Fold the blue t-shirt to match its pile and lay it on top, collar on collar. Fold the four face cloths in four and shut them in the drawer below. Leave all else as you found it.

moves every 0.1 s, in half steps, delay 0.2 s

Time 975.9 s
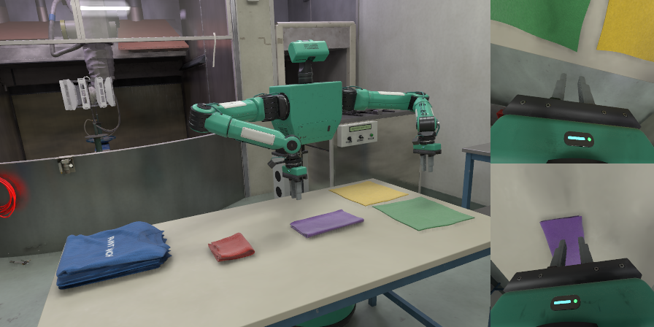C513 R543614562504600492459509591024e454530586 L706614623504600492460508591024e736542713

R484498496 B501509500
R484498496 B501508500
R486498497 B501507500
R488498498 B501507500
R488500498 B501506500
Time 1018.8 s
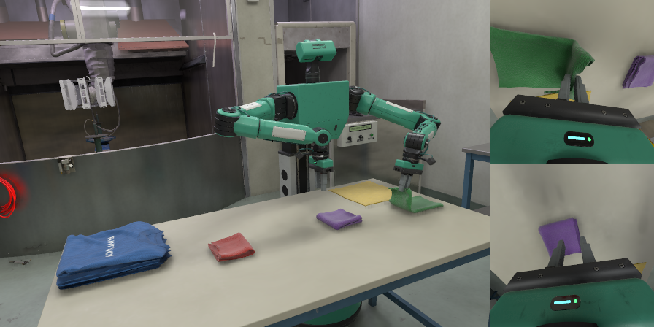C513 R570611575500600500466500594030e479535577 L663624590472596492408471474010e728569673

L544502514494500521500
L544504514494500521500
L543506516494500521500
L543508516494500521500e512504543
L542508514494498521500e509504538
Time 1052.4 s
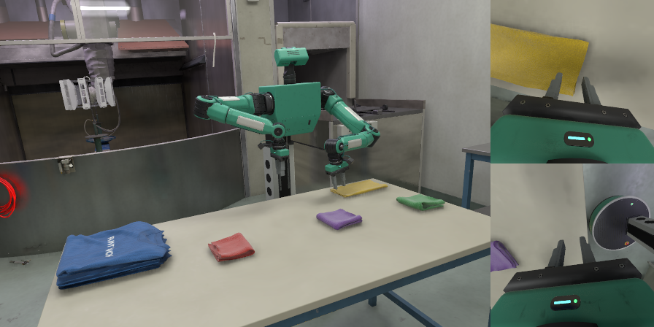C513 R536611641500600500463500593030e450523656 L611636651514599506409516461040e669585714

L501510503
L502518501
L502524501
L501528503
L499526502
L500520500
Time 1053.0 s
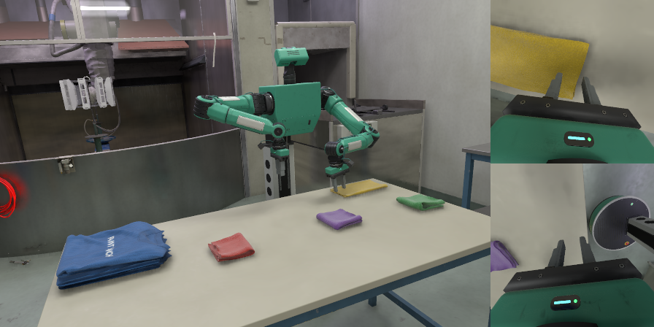C513 R536611641500600500463500593030e450523656 L611641651514599506409516461040e668587715

L502514501
hold
hold
hold
L501504503501500498497
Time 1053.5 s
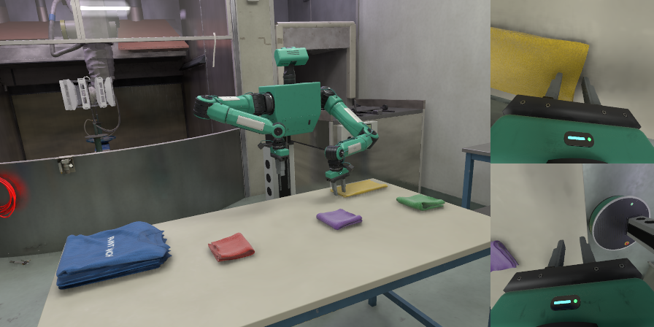C513 R536611641500600500463500593030e450523656 L611644651514599506409515461040e668588715

hold
L503504503500500500497
hold
L503504503500500500497
hold
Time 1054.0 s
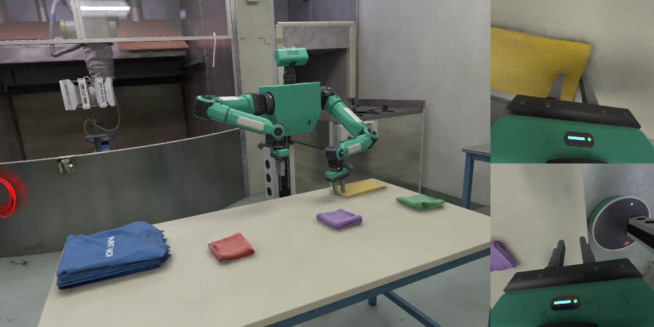C513 R536611641500600500463500593030e450523656 L611644651514599506409515462034e668588715

L503502503500500500497
hold
L501502503500500500497
hold
L501502503500500500497
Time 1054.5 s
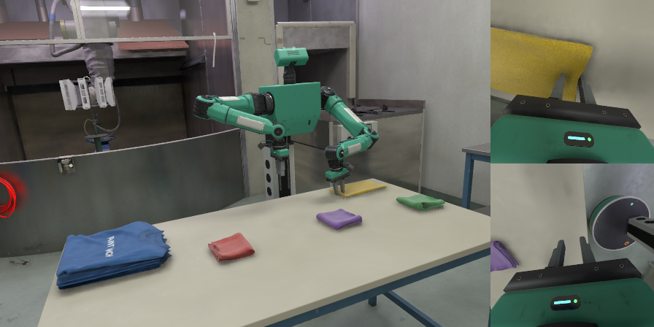C513 R536611641500600500463500593030e450523656 L611644651514599506409515462026e668588715

hold
L501502503500500500497
hold
L501504503500500500494
hold
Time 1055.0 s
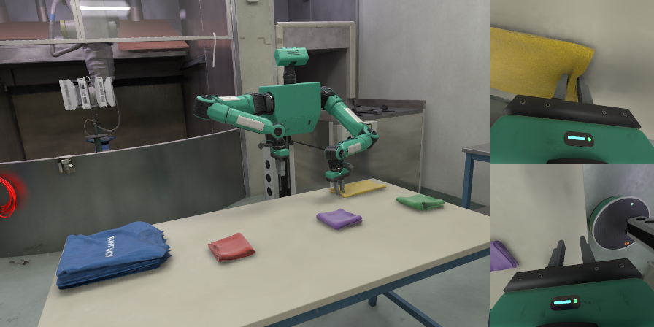C513 R536611641500600500463500593030e450523656 L612644651515599506409516462021e668588715

L500504504499500502494
hold
L499504502499500502496
hold
L499504504502500501496
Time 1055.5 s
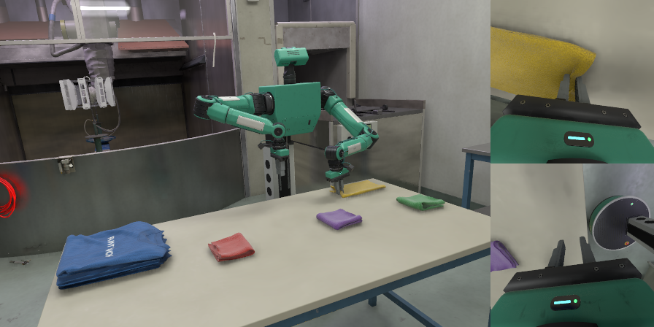C513 R536611641500600500463500593030e450523656 L612644651515599506409516461011e668588715

L500504504502500501504
hold
hold
hold
L503498503499500504500
L507490505498500506500e516494504
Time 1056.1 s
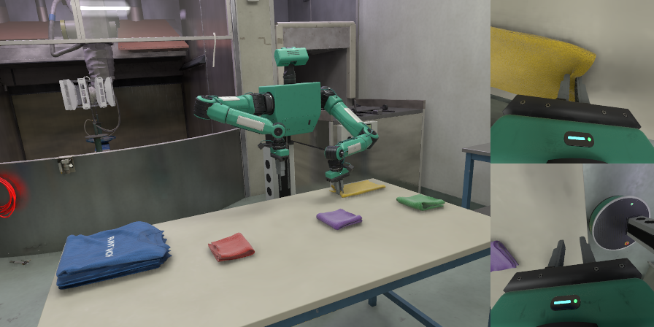C513 R536611641500600500463500593030e450523656 L611644651515599506409516462011e667588715

L510480508496500509500
L514468509496500511500
L521460512494498515500
L525456512491500518500
L529458515490500520500
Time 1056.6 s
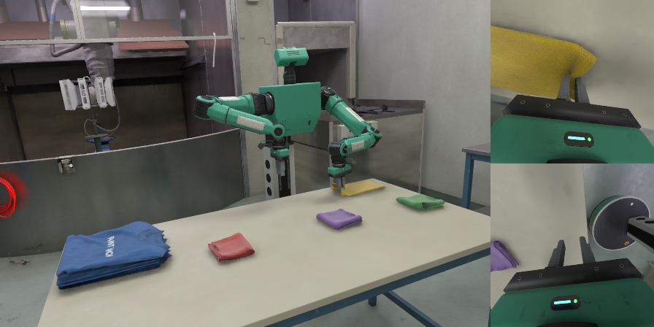C513 R536611641500600500463500593030e449523656 L614638652506600503408507461011e675587719

L530462516493500519500
L534466517493500519500
L537468516492500521500
L538472519492500521500
L540476519492500521500
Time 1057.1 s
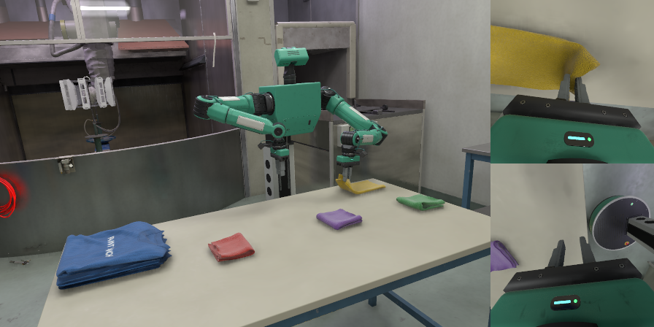C513 R536611641501600500463500593030e449524656 L623628656488599494409487461011e688586730

L542480520490500520500
L542486520490500520500
L542494520492500521500e536498557
L542498520492500521500
L542502520492500521500
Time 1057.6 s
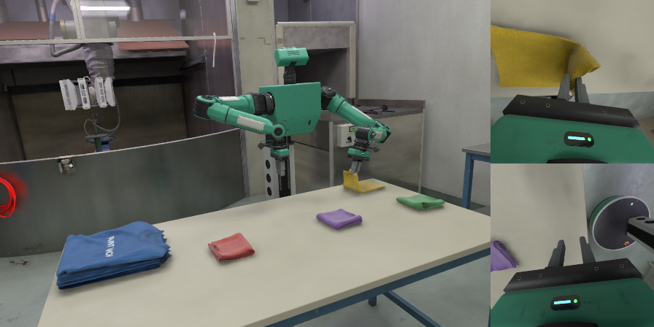C513 R536611641500600500463500593030e449524657 L634624660470594487413467463011e699587746

L542504520492500521500
L543506521491498518500
L543508523491498518500
L541508522492500521500
L540510519492500521500
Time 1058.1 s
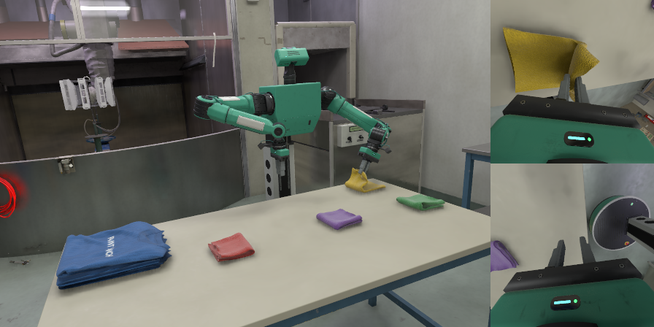C513 R536611641500600500463500593030e449524657 L645625666453586480421449466011e706587763

L539514517490500520500
L536520518490500520500
L536526518492500521500
L532528516493500519500
L529528515492500516500
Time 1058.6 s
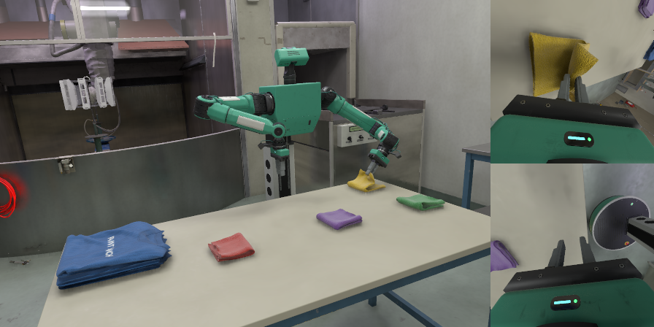C513 R536611641500600500463500593030e449524657 L656630670438573474432432471011e707589776

L523524513493500512500
L518518509496500509500
L511512506498500506500
L503506503499500504500
L501500503
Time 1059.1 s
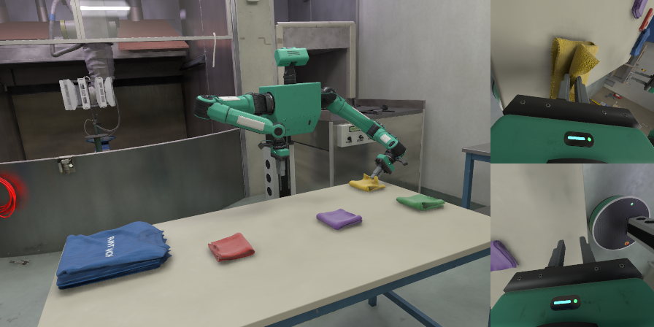C513 R536611641500600500463500593030e449524656 L662636673430565470440424475011e706591782

hold
hold
L499498502500500500520
hold
hold
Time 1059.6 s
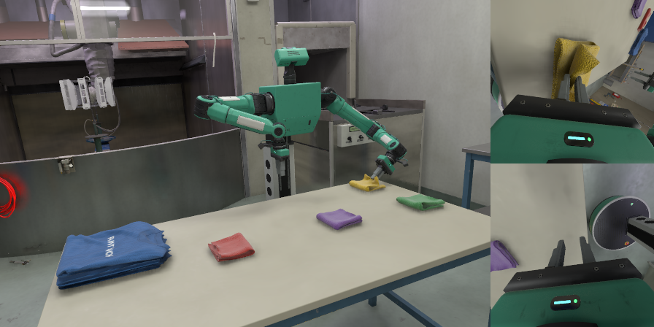C513 R536611641500600500463500593030e449524656 L662636673429564470441423475015e706592782

hold
hold
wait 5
L507496505501500498500
L516494508501500496500
L527490514502500494500
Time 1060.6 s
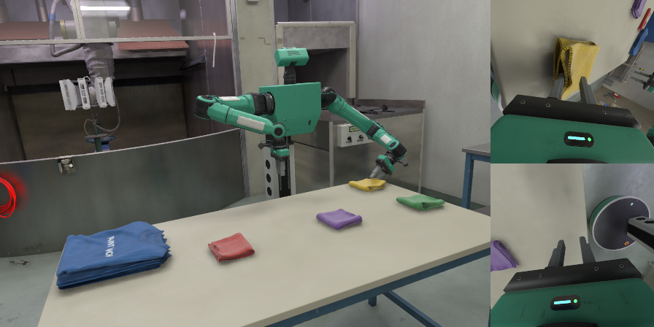C513 R536611641500600500463500593030e449524656 L662636673429564470441423475031e706591782

L534486517503500493500
L534480517505500487500
L529476515507500481500
L521474512508500478500
L514474508510500478500
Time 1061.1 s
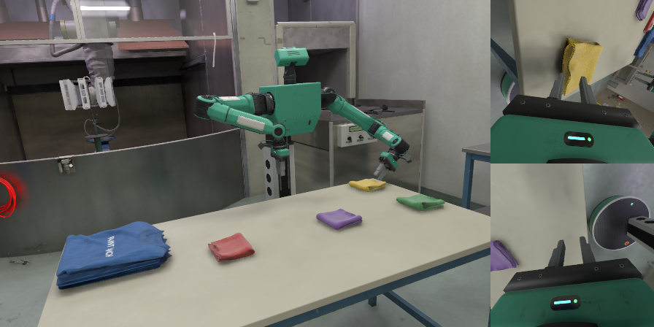C513 R536611641500600500463500593030e449524656 L670633676435571472435430472031e710585785

L511476506510500478500
L511476506508500478500
L509478505509500476500
L507478505511500476500
L503478503510500478500
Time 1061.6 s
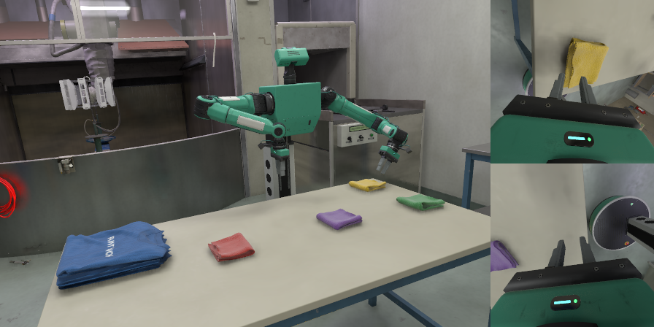C513 R536611641500600500463500593030e449524656 L674627678452585479422448467031e714579781

L500480504510498478500
L497480503510496478500e505484470
L494480504510496478500
L490480503510498478500
L486482503510498478500
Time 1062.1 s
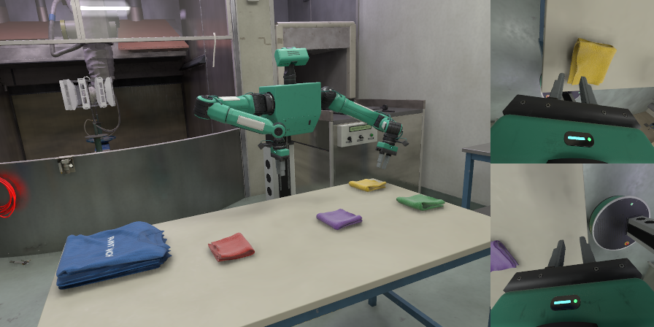C513 R536611641500600500463500593030e449524656 L674621678471595487414469461031e715575774

L484482503511496476500
L482482502510496478500
L480484501510498480500
L481488504508498484500
L486488503504498489500
